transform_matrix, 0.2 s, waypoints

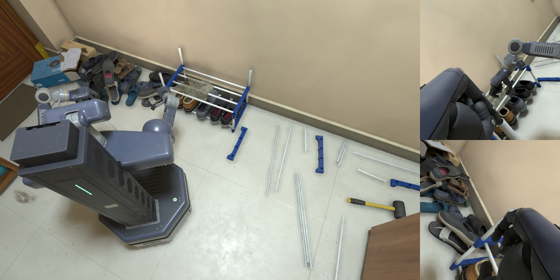R 539 -198 374, 32 11 -94, 90 28 34, 18, tips 17 23 107, 17 70 108, 6 43 74, -10 41 66, -21 39 60. L 412 110 582, 2 -45 -89, -21 87 -45, 0, tips 21 -43 81, 20 -35 119, 7 -43 74, -10 -40 66, -22 -38 60. Base. Camera -473 -378 1586, 48 -4 -88, -18 -98 -5
right matrix: -0.300 0.897 0.325 0.539 0.954 0.280 0.108 -0.198 0.006 0.342 -0.940 0.374; gripper: 0.018; thumb: 0.017 0.023 0.107; index: 0.017 0.070 0.108; middle: 0.006 0.043 0.074; ring: -0.010 0.041 0.066; little: -0.021 0.039 0.060
left matrix: -0.978 -0.206 0.016 0.412 -0.191 0.870 -0.455 0.110 0.080 -0.448 -0.890 0.582; gripper: 0.000; thumb: 0.021 -0.043 0.081; index: 0.020 -0.035 0.119; middle: 0.007 -0.043 0.074; ring: -0.010 -0.040 0.066; little: -0.022 -0.038 0.060
base: 0.000 0.000 0.000

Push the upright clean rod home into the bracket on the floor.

right matrix: -0.300 0.897 0.324 0.539 0.954 0.280 0.108 -0.198 0.007 0.342 -0.940 0.373; gripper: 0.019; thumb: 0.017 0.024 0.107; middle: 0.006 0.044 0.073
left matrix: -0.978 -0.209 0.016 0.413 -0.193 0.872 -0.449 0.111 0.080 -0.442 -0.893 0.576; thumb: 0.022 -0.044 0.080; index: 0.022 -0.029 0.116; little: -0.023 -0.039 0.061
